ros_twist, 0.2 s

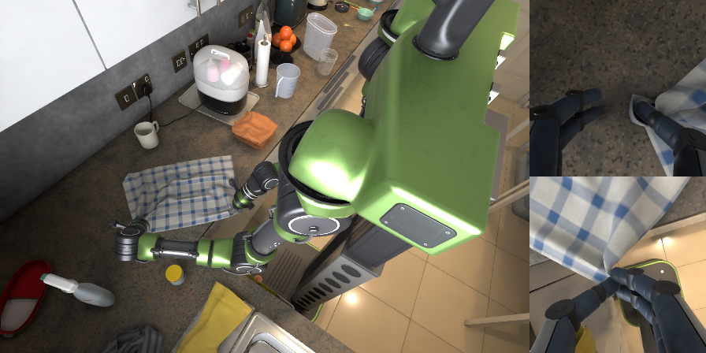R 329 95 952, 26 0 -97, -20 -98 -5, 0, tips 0 -6 144, 12 0 145, -12 4 147. L 576 409 931, 42 20 -88, 28 -96 -8, 37, tips 0 28 145, 12 -26 147, -12 -26 147. Base. Camera 63 467 1903, 23 -49 -84, -84 -53 9

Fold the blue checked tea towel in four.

right_twist: {linear: {x: 0.000, y: 0.000, z: 0.000}, angular: {x: 0.00, y: 0.00, z: 0.00}}
right_gripper: {position: 0.000}
right_thumb: {thumb_x: 0.000, thumb_y: 0.000, thumb_z: 0.000}
right_index: {index_x: 0.000, index_y: 0.000, index_z: 0.000}
right_middle: {middle_x: 0.000, middle_y: 0.000, middle_z: 0.000}
left_twist: {linear: {x: -0.008, y: 0.023, z: -0.002}, angular: {x: 0.00, y: 0.00, z: 0.00}}
left_gripper: {position: 0.037}
left_thumb: {thumb_x: 0.000, thumb_y: 0.000, thumb_z: 0.000}
left_index: {index_x: 0.000, index_y: 0.000, index_z: 0.000}
left_middle: {middle_x: 0.000, middle_y: 0.000, middle_z: 0.000}
cmd_vel: {linear: {x: 0.000, y: 0.000}, angular: {z: 0.00}}
